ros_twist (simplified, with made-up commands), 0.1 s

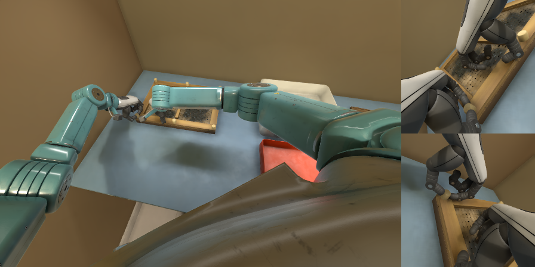R 590 -53 27, 0 0 -100, 100 7 0, 21, tips 17 21 106, 17 72 108, 6 44 75. L 633 40 33, -1 0 -100, -63 78 1, 3, tips 18 -33 107, 18 -59 109, 6 -44 64. Base. Head -26 57. Camera 120 -30 560, 49 -23 -84, -44 -90 0

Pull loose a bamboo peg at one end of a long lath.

right_twist: {linear: {x: 0.000, y: 0.000, z: 0.000}, angular: {x: 0.00, y: 0.00, z: 0.00}}
right_gripper: {position: 0.023}
right_thumb: {thumb_x: 0.000, thumb_y: 0.000, thumb_z: 0.000}
right_index: {index_x: 0.000, index_y: 0.000, index_z: 0.000}
right_middle: {middle_x: 0.000, middle_y: 0.000, middle_z: 0.000}
left_twist: {linear: {x: -0.003, y: 0.001, z: 0.003}, angular: {x: 0.00, y: 0.00, z: 0.00}}
left_gripper: {position: 0.000}
left_thumb: {thumb_x: 0.000, thumb_y: 0.000, thumb_z: 0.000}
left_index: {index_x: 0.000, index_y: 0.000, index_z: 0.000}
left_middle: {middle_x: 0.000, middle_y: 0.000, middle_z: 0.000}
cmd_vel: {linear: {x: 0.000, y: 0.000}, angular: {z: 0.00}}
head: {pan: 0.00, tilt: 0.00}
